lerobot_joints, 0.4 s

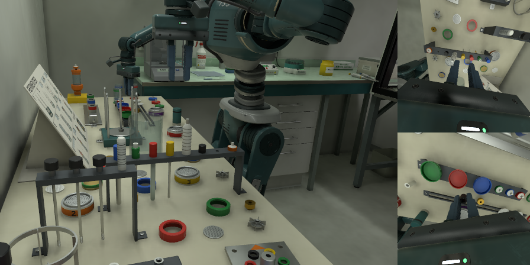R joints 87 79 -110 110 -98 69 3, 370 -396 120, -1 0 -100, 49 -87 -1, 15. L joints 98 84 -81 112 -84 106 -65, 363 417 332, 0 1 -100, 100 -6 0, 22. Torso joints 495. Base. Camera 558 1124 449, -31 -89 -32, -95 31 5
{"right_j1.pos": 87.2, "right_j2.pos": 79.1, "right_j3.pos": -110.1, "right_j4.pos": 110.0, "right_j5.pos": -98.2, "right_j6.pos": 69.2, "right_j7.pos": 3.3, "right_grip.pos": 14, "left_j1.pos": 97.6, "left_j2.pos": 84.2, "left_j3.pos": -81.1, "left_j4.pos": 111.8, "left_j5.pos": -83.6, "left_j6.pos": 105.6, "left_j7.pos": -64.9, "left_grip.pos": 20, "t1.pos": 495.4, "forward.pos": 0.0, "left.pos": 0.0, "turn_left.pos": 0.0}

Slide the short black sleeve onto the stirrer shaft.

{"right_j1.pos": 93.7, "right_j2.pos": 67.4, "right_j3.pos": -110.2, "right_j4.pos": 115.0, "right_j5.pos": -95.4, "right_j6.pos": 74.4, "right_j7.pos": -0.2, "right_grip.pos": 11, "left_j1.pos": 97.6, "left_j2.pos": 84.2, "left_j3.pos": -81.1, "left_j4.pos": 111.8, "left_j5.pos": -83.6, "left_j6.pos": 105.6, "left_j7.pos": -64.9, "left_grip.pos": 20, "t1.pos": 495.4, "forward.pos": -0.2, "left.pos": 0.0, "turn_left.pos": 0.0}
